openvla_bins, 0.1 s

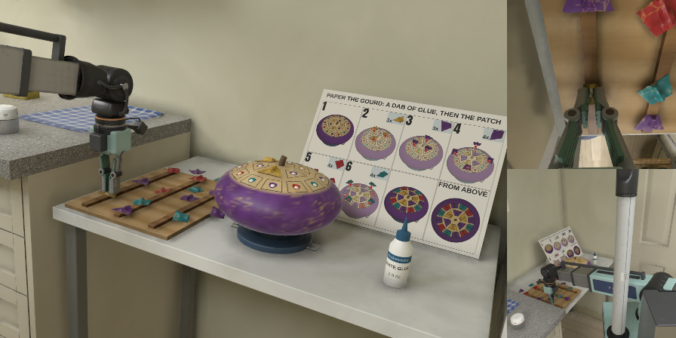R -316 39 1096, -8 95 30, 88 21 -42, 7. Base. Camera 1215, 8 -95 -29

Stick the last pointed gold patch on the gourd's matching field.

128 128 128 128 128 128 0 128 128 128
